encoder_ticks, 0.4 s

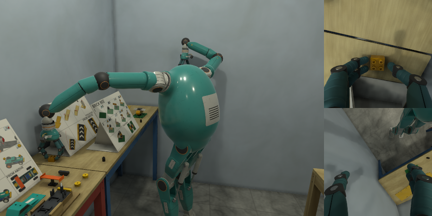R joints -53 108 98 107 -61 113 123, 294 -414 380, 0 1 -100, 0 100 1, 126, tips 0 -75 146, 12 74 147, -12 74 147. L joints 68 95 -121 46 -26 57 -18, 256 782 26, 0 0 -100, 77 63 0, 42, tips 0 30 146, 12 -29 147, -12 -29 147. Torso joints 466. Base. Camera -854 1237 568, 62 -74 -26, -76 -65 2
1450,3279,3162,3269,1352,3335,3451,126,0,-75,146,12,74,147,-12,74,147,2826,3135,667,2573,1751,2698,1839,42,0,30,146,12,-29,147,-12,-29,147,466,0,0,2048

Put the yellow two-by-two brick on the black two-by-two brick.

1450,3279,3162,3269,1352,3335,3451,126,0,-75,146,12,74,147,-12,74,147,2827,3135,667,2574,1750,2697,1840,30,0,25,146,12,-24,147,-12,-23,147,466,0,0,2048
